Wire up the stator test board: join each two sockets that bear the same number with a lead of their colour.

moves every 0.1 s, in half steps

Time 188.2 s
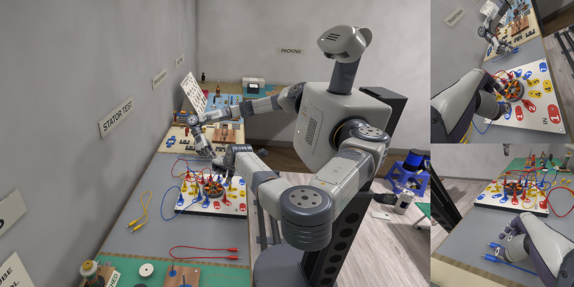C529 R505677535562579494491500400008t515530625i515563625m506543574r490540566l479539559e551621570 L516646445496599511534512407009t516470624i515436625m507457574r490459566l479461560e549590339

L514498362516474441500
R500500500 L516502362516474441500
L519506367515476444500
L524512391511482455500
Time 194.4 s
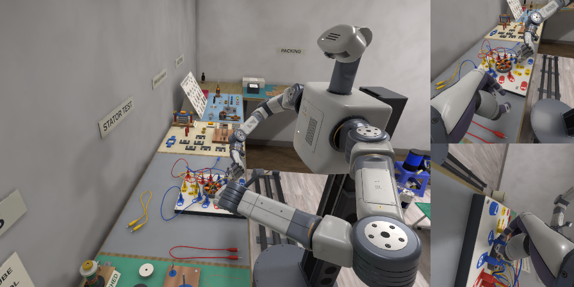C529 R521675480437559449565504424001t516536624i516558625m507545563r490543556l478542552e581623584 L525648409541587529558500418009t516470624i515436625m507457574r490459566l479461560e577591320

R498506500t501506498i501494498
Rt501502500i500498500
Rt501499500i500501500
Rt501498500i500502500
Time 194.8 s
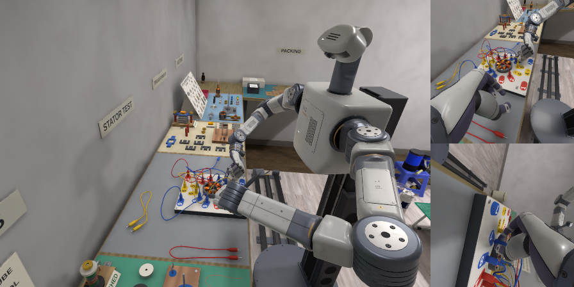C529 R521676480437559449565504424002t516535624i516559625m507545563r490543556l478542552e581623583 L525648409541587529558500418009t516470624i515436625m507457574r490459566l479461560e577591320

R500502500
hold
R500498500502500498500t500499500
R497488496504500491500m500500502r500499502l500499501
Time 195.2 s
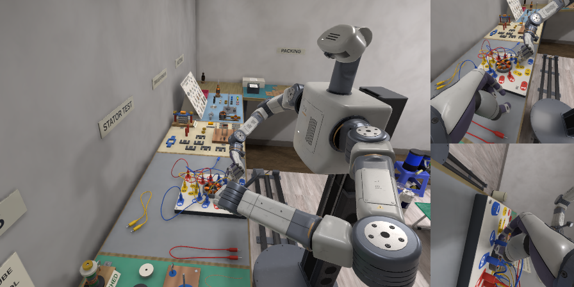C529 R521676480437559450565504424004t517534624i516560625m507545564r490543556l478542552e581623583 L525648409541587529558500418009t516470624i515436625m507457574r490459566l479461560e577591320

R495480495505500485500t499499500m500501504r500498503l500498504
R493484495503500487500t499499500i500501500m500499506r500499503l501498505
Rm499500504r500497504
R500500500t499499500l501499503
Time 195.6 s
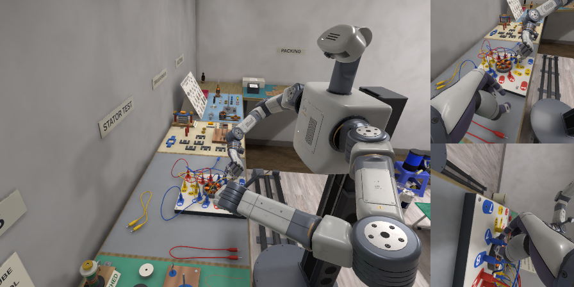C529 R520674479442565451565500424005t516533624i516561625m507544569r490541560l478540556e578623583 L525648409541587529558500418009t516470624i515436625m507457574r490459566l479461560e577591320

Rm500500502r500498503l500500502
Rm500500502r500500502l500500502
Rt499505500i500496500m500499505r500501504l500500502
hold
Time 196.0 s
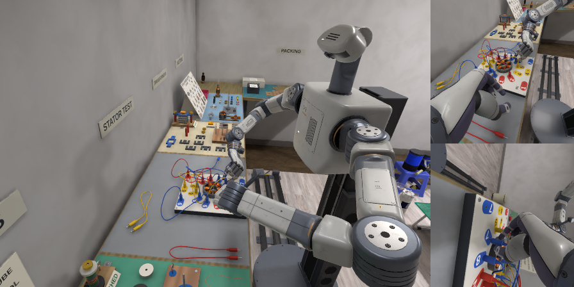C529 R520673479442565451565500424005t515533624i516561625m506544572r490540564l478539559e578623583 L525648409541587529558500418009t516470624i515436625m507457574r490459566l479461560e577591320

R498504500
R499510504502502498500t501506498i501494498
R497518505504502497500t503521492i504479491m500500497r500500498l501500498
R497526505t506533483i507467482r500500497
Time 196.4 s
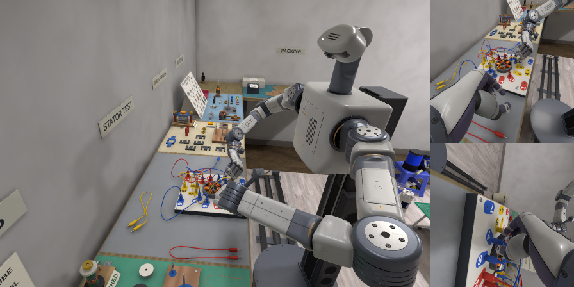C529 R520674479442566452564500423000t514536624i517559625m506544574r490540566l479539559e578623583 L525648409541587529558500418009t516470624i515436625m507457574r490459566l479461560e577591320

R497528505504500499500t507536480i507464478m500500497l501500497
R495522505504500499500i506463478m500500497r500500497
R495516503i508464479m500500497r500500497l501500497
R496506501500500500500i508464479m500500497r500500497
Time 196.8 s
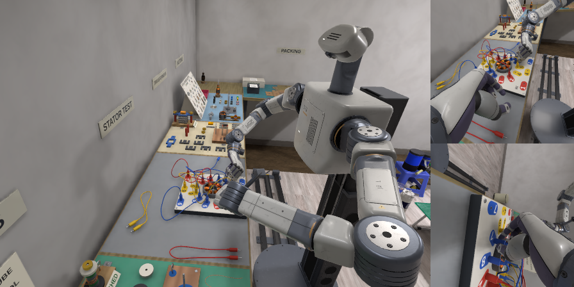C529 R520676480442567452564501424000t512538623i516559625m506544570r490540562l479539556e578624582 L526648409541587529558500418009t516470624i515436625m507457574r490459566l479461560e577591320

R498498500498500500500t508535481m500500497r500500497l500500498
R500492498498500500500t507535481m500500497r500500497l500500498
R500494498
R496504501t506533483i507467482m500500497r499501498l500501498
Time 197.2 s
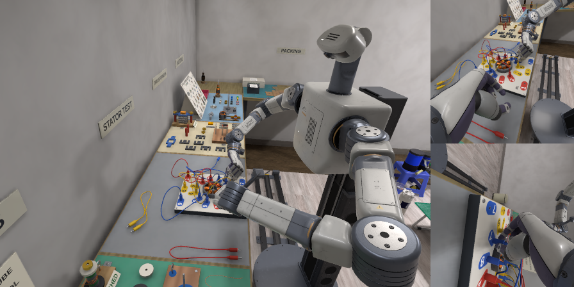C529 R520676479443566452565500424000t514538623i516558625m506544566r491540558l479539553e578624583 L525648409541587529558500418009t516470624i515436625m507457574r490459566l479461560e577591320

R498504502t502518493i503482493m500500499r500501500l500500499
R502498500t499500500i500499500m500500501r500500501l500500501
R502494498500500500500t500498500i500502500
R502494498t501496500i500504500
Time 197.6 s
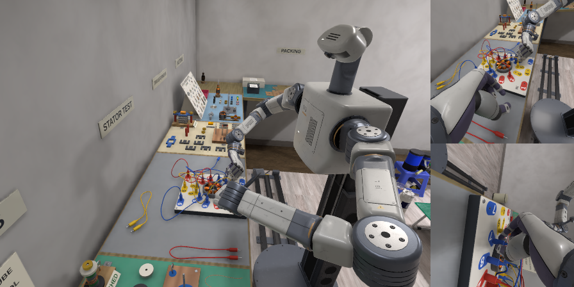C529 R520676479442566452564500424001t513536624i516559625m506544566r491540559l479539553e579623583 L525648409541587529558500418009t516470624i515436625m507457574r490459566l479461560e577591320

Rt500498499
hold
Ri500499500
R502498502
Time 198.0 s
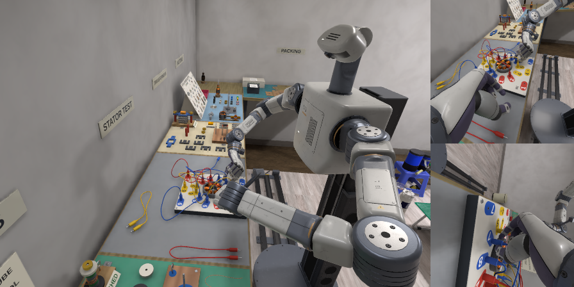C529 R521675479442566451565500424005t514533623i516563625m506544567r491540559l479539554e578623583 L525648409541587529558500418009t516470624i515436625m507457574r490459566l479461560e577591320

R510490510
R520476516
R525454521509496494500t500498501m500500502r500500502l500500502
R521432522519492486500t501498501i499501500m500499504l500500503
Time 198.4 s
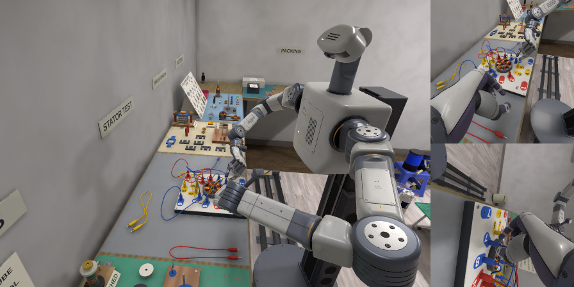C529 R524670482444567452565501424005t514533623i516562625m506544567r491540559l479539554e580618586 L525648409541587529558500418009t516470624i515436625m507457574r490459566l479461560e577591320

R505418522535482472500t501498501m500498504l500500503
R490412522547474459500m500499504r500500502l500500503
R476424540557468449500
R465444565562466444500m500500502r500500502e377500438
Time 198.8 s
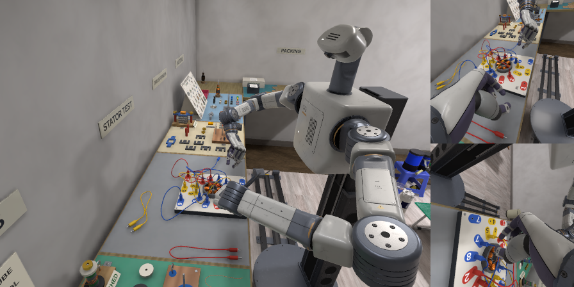C529 R524655488468589468576504436007t514531624i515563625m507542572r491540562l478539558e565615582 L525648409541587529558500418009t516470624i515436625m507457574r490459566l479461560e577591320

R460468582562468444500m500501502r500500502l500500502
R460484590561470448500 L500500500
R462494592558474453500r500500502e418468450
R460498592554478458500e426446460
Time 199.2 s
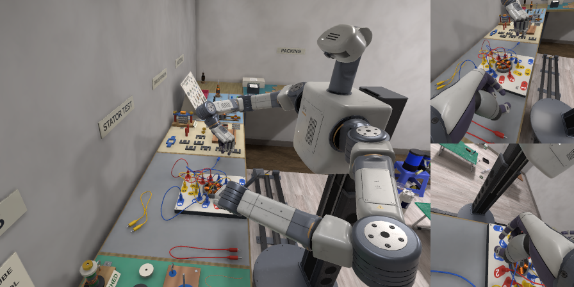C529 R519652504501600499587498451007t514531624i515563625m507543573r491540564l478539559e547612571 L525648409541587529558500418009t516470624i515436625m507457574r490459566l479461560e577591320

R462506590550482465500r499500502l501500500e438434470
R467516587547484470500e445424473
R473532583542486477500e453428473
R477550576539488483500e458452466
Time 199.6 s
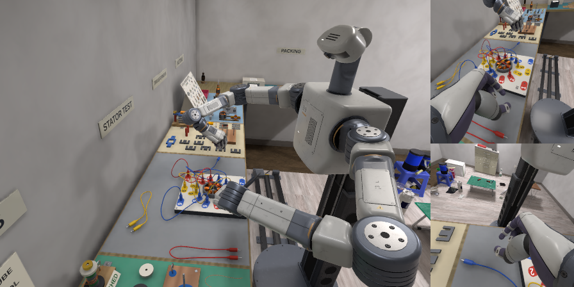C529 R513653522522592532591492460007t514531624i515563625m507543574r490540566l479539560e536599566 L525648409541587529558500418009t516470624i515436625m507457574r490459566l479461560e577591320

R483574563539488490500e463478459
R491592543536486495500e458496446
R496594529527488500500e465500450
R500582520514490507500e479504468
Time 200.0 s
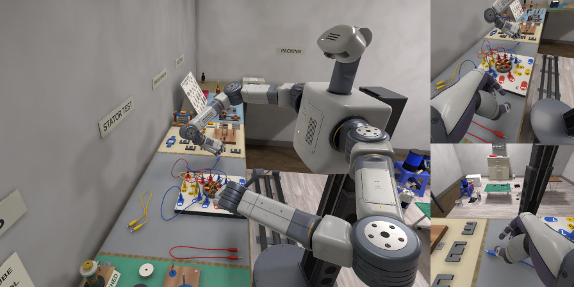C529 R510669535524579557594496466007t514531624i515563625m507543574r490540566l479539560e528596557 L525648409541587529558500418009t516470624i515436625m507457574r490459566l479461560e577591320

R503556514
R503528505499498506500
hold
R500500500
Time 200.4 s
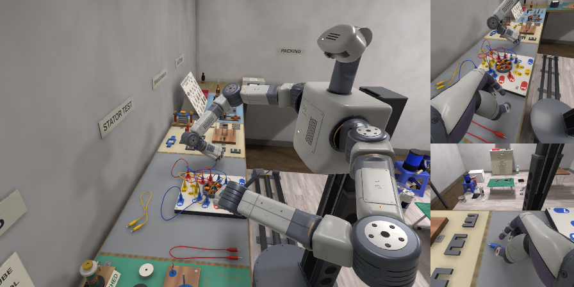C529 R510677537520579559595500468007t514531624i515563625m507543574r490540566l479539560e528597555 L525648409541587529558500418009t516470624i515436625m507457574r490459566l479461560e577591320

hold
R500504502
R504516509500498500500
R508532519
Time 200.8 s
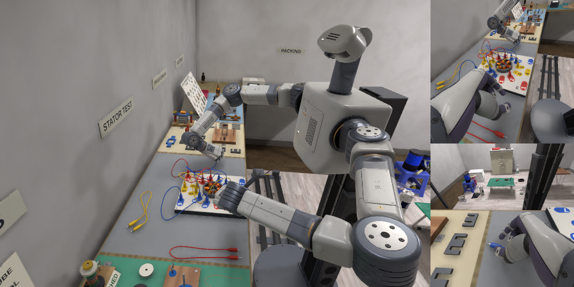C529 R511678537519579559595500469007t514531624i515563625m507543574r490540566l479539560e528598556 L525648409541587529558500418009t516470624i515436625m507457574r490459566l479461560e577591320

R508536519
R504532511t501504500i501495500
R501520504
R500512500i501495500
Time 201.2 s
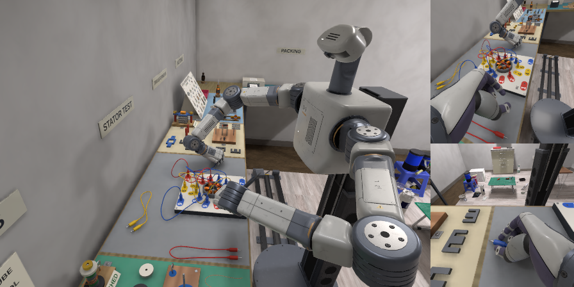C529 R512684540519578559595500469003t516533624i516560626m507543574r490540566l479539560e529601555 L525648409541587529558500418009t516470624i515436625m507457574r490459566l479461560e577591320

R500506500t499503500i500495500m500500501
Rt499501500i500497499
Rt500508498i501492497m500500499r500501498l500500499
Rt500515495i502486494m500500497r500500497l500500497
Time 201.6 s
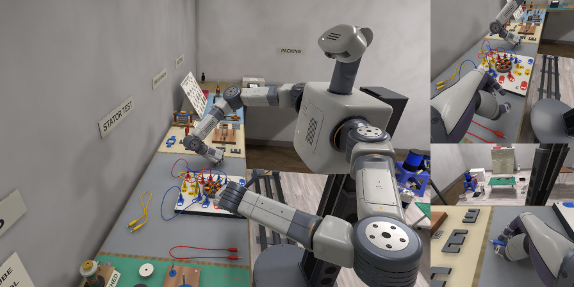C529 R512684540519578559595500469002t516533625i516558626m507543574r490540566l479539560e529601555 L525648409541587529558500418009t516470624i515436625m507457574r490459566l479461560e577591320

Rt500517494i502484494l501500497
R502496502498500500500t500517494m500500497r500500497
R504478499494500501500i503485494m500500497r500500497l501501498
R505452495483500506500m500500497l500500498
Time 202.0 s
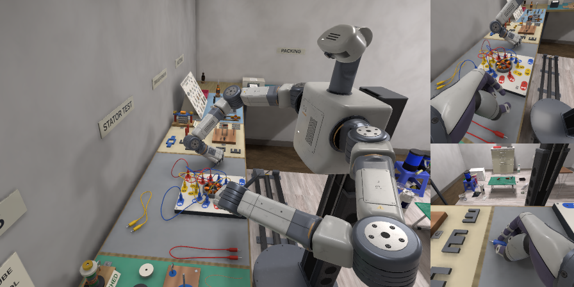C529 R512683540518579558595500469000t516535624i516556625m507543570r490540562l479540556e529600556 L525648409541587529558500418009t516470624i515436625m507457574r490459566l479461560e577591320

R509430492468500511500t501511496i502490496m500500497r500500497l500500498e539446567
R517424482452500516500t501509497i501492497m500500497l500500498e556444582
R528430469444502518500t501511496i501490496m500500497r500501497l500501498e569454584
R537444453441502519500t502513496i502488496m500500497l500501498e571470573
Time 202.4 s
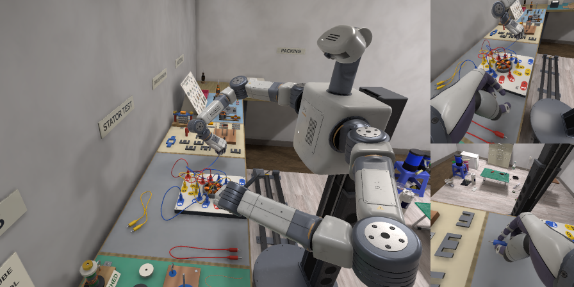C529 R514671537511592538595501469000t515535624i517557625m507544567r490540559l479540554e539590571 L525648409541587529558500418009t516470624i515436625m507457574r490459566l479461560e577591320

R543462444441502519500t502515495i502486495m500500497r500501498l500501498
R548478437441500519500t502516495i502484494r500501498l500501498
R551488432441500519500m500501498
R551492430439502519500r500501499
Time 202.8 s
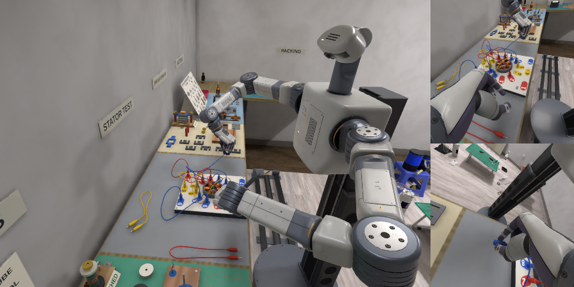C529 R523664522497600494595501469000t515535624i516556625m507544564r490541557l478542551e553589582 L525648409541587529558500418009t516470624i515436625m507457574r490459566l479461560e577591320

R549494432439502519500m500501499r500502499
R549496432439502519500
R549498432441500519500
R549502430441502519500
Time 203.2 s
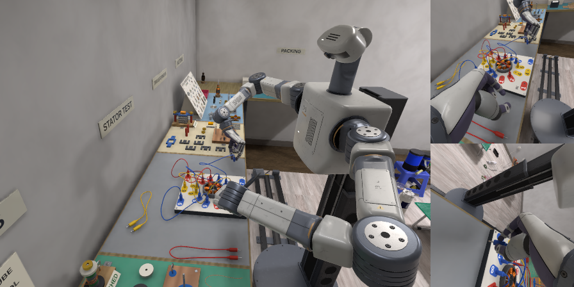C529 R532662507484588456595501467000t515535624i516556625m507545563r490543556l478542551e566590589 L525648409541587529558500418009t516470624i515436625m507457574r490459566l479461560e577591320

R548508428439502519500
R542520436444502518500t503517494
R530532447454500516500
R518540459466500511500
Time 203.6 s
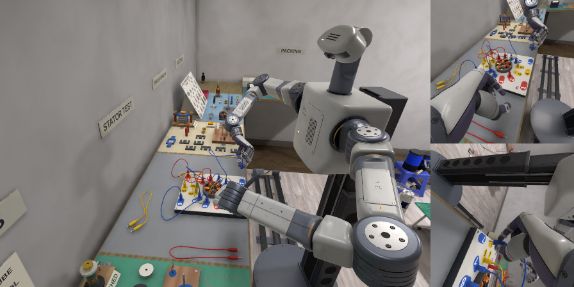C529 R540664494474565428594500466000t516535624i516556625m507545563r490543556l478542551e572594591 L525648409541587529558500418009t516470624i515436625m507457574r490459566l479461560e577591320

R506540472479500507500t502514495i502487495e494538491
R501534484t501509497i501492497e498538492
R499522494t501507498i501494498e499524494
hold
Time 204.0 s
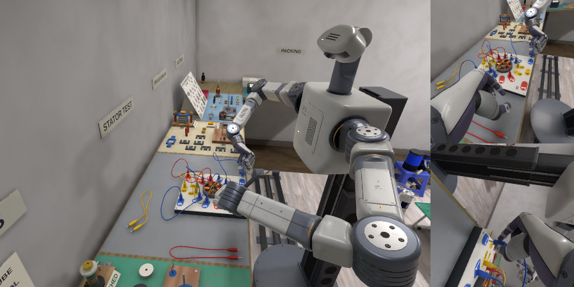C529 R540671489472557423594500466001t516535624i516557625m507545563r490543556l478542551e571600589 L525648409541587529558500418009t516470624i515436625m507457574r490459566l479461560e577591320

R500502500r499500501
Rm500500501
hold
hold
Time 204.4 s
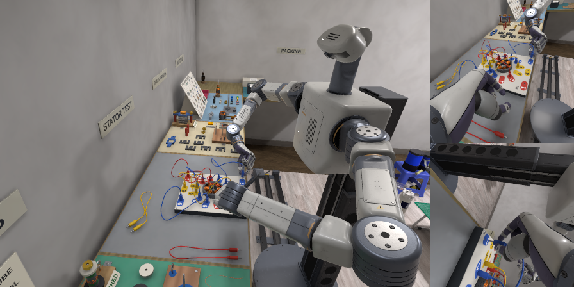C529 R540671489472557423594500466001t516535624i516557625m507545563r490543556l478542551e570600589 L525648409541587529558500418009t516470624i515436625m507457574r490459566l479461560e577591320

hold
hold
hold
R500506498504500497500
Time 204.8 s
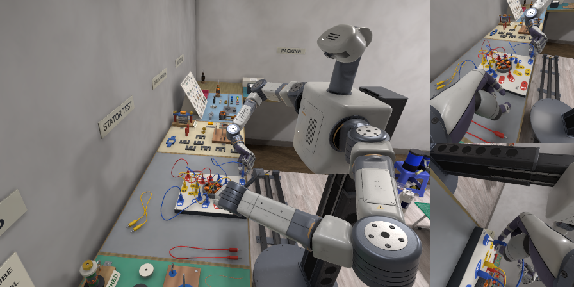C529 R540671489472557423594500466001t516535624i516557625m507545564r489543557l478542551e570600589 L525648409541587529558500418009t516470624i515436625m507457574r490459566l479461560e577591320

R500510498507500494500
R500514498507500494500
R500512498
R502510500
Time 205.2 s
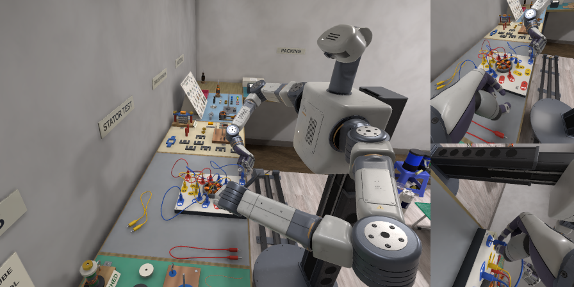C529 R540673489474561425594498466001t516535624i516557625m507545564r489543557l478542551e569601588 L525648409541587529558500418009t516470624i515436625m507457574r490459566l479461560e577591320

R500508500
R500506500
R500506500
R500506500502500500500t502509497i501491497
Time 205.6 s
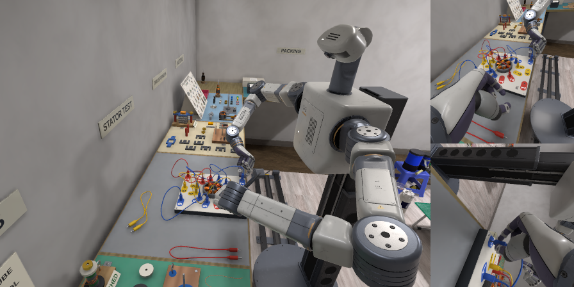C529 R540674489474560425594499466001t515535624i516557625m507545564r489543557l478542551e569602588 L525648409541587529558500418009t516470624i515436625m507457574r490459566l479461560e577591320

R498508500t503511497i502490497m500500499
R498508498t503513496i502488496r500500499
R498508500t502514495i502486495
R500506500t502515495i502484494
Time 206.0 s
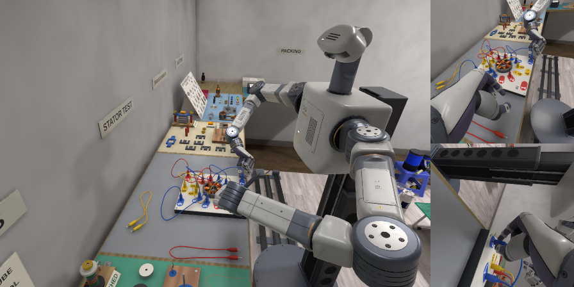C529 R540675489474561425594499466000t515536624i516557626m507545563r490543556l478542551e568602588 L525648409541587529558500418009t516470624i515436625m507457574r490459566l479461560e577591320

R500508500t502512496i502487495
Rt501504499i501496499
Rt501498500i500501500
Rt501496500i500503500
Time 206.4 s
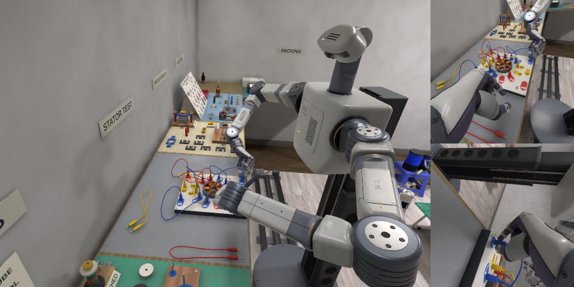C529 R540676489474561425594499466001t514535624i516558626m507545563r490543556l478542551e568602588 L525648409541587529558500418009t516470624i515436625m507457574r490459566l479461560e577591320

Rt501497500
hold
R500498498502500502500t500501500
R499488494510500500500t500501500i499501500m500500502r500499502l500499501
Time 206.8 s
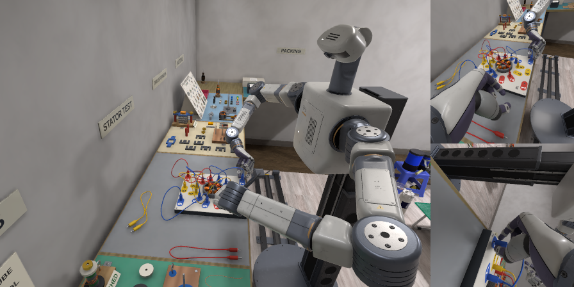C529 R540676489474561426594499466005t515533624i516560626m507545563r490543556l478542551e568603587 L525648409541587529558500418009t516470624i515436625m507457574r490459566l479461560e577591320

R496478493516500497500t500500501m500499507r500498506l501498505
R497482495514500497500
Rt500499500m499500504r500499504
Rm499501503r500501503l500500502
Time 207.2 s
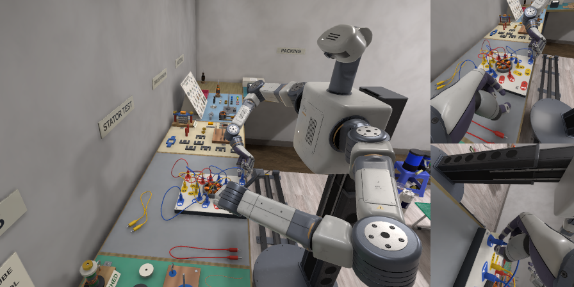C529 R540674488475568431594501466005t515532625i515561626m507544569r490541562l478540556e567601587 L525648409541587529558500418009t516470624i515436625m507457574r490459566l479461560e577591320

R500500500m500500502r500500502l500500502
Rm500500502r500500502
Rt500504500i501494500m500499504r500499503l501500503
hold
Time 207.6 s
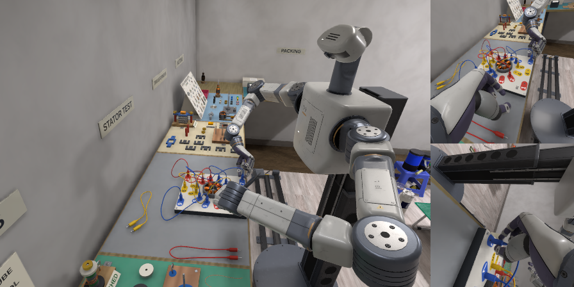C529 R540674488475568431594500466003t515533624i516559626m506543573r490540565l479539559e566601587 L525648409541587529558500418009t516470624i515436625m507457574r490459566l479461560e577591320

R498504500i501494500
R496512503502500500500t500506498i501492497
R495518503t502521492i504477490m500500497r500500498l500500498
R495526503504502501500t505534483i507465480r500500497
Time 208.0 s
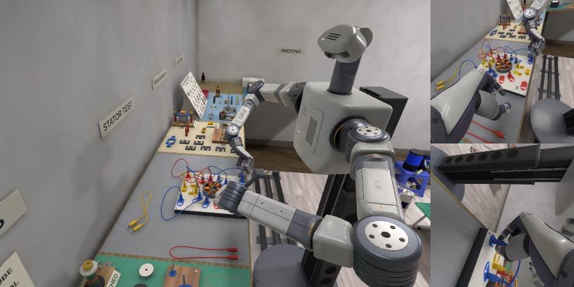C529 R539675488475568431594501466000t513535624i516557626m506543573r490540565l479539559e566602587 L525648409541587529558500418009t516470624i515436625m507457574r490459566l479461560e577591320

R495526503t507537480i508463477m500500497l501500497
R493524504504502501500m500500497r500500497
R492514502502500500500t507535482m500500497r500500497l501501498
R496504501500500500500m500500497l500500498
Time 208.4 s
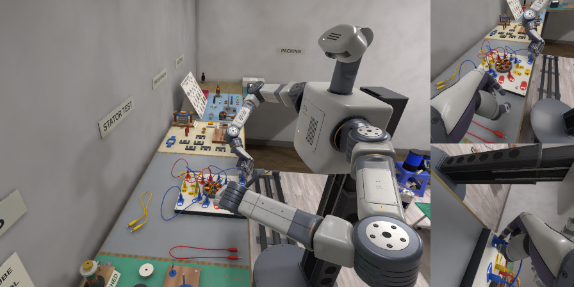C529 R539676488475569432594501466000t512538623i516558626m506544569r490540562l479540556e566602587 L525648409541587529558500418009t516470624i515436625m507457574r490459566l479461560e577591320

R500496500498500500500m500500497r500500497l500500498
R502490500496500501500
R500494500498500500500t506535481m500500497r500501497l500501498
R496504501502500500500
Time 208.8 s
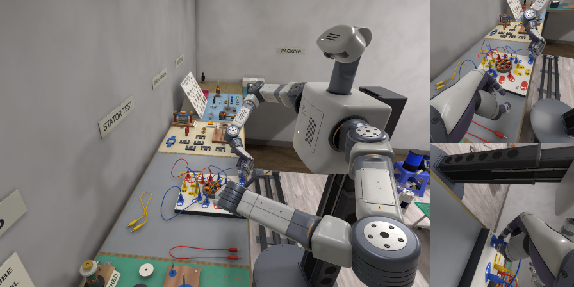C529 R540676488475567431594500466000t515537623i516558626m506544566r490540559l479540553e566602587 L525648409541587529558500418009t516470624i515436625m507457574r490459566l479461560e577591320

Rt502519492i503479491m500500499r500500499l500500499
R500496502500500500500t501500500i500499500m500500502r500499501l500499501
R503494504t500497500i497502500m500500502
R503496504t499496500i493504499
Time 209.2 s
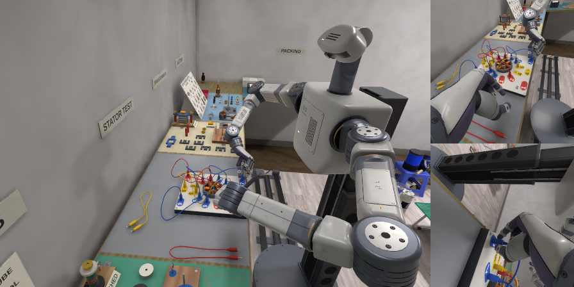C529 R540675488475568431594500466003t515534624i517560626m506544567r490540559l478540554e566602587 L525648409541587529558500418009t516470624i515436625m507457574r490459566l479461560e577591320

Rt499497499i497504499
hold
Rt500498500m500500502r500500502l501500502
R500500502t500499501r500501503
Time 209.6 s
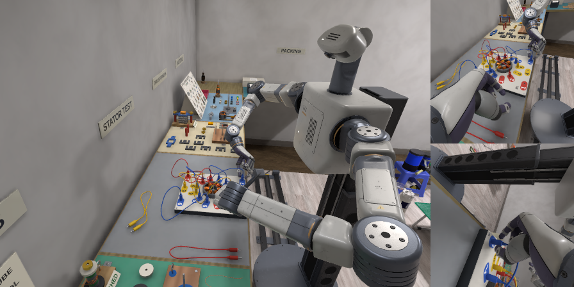C529 R540675488475568431594500466007t514532623i516563625m507544568r490540560l478540554e567602587 L525648409541587529558500418009t516470624i515436625m507457574r490459566l479461560e577591320

R503490514m500500502r500501503
R510476527502502500500t501499501m500500502r500501503l500500502
R513454534509510494500m500500502r500501503
R515440532518520486500m500500502r500500502l500500502
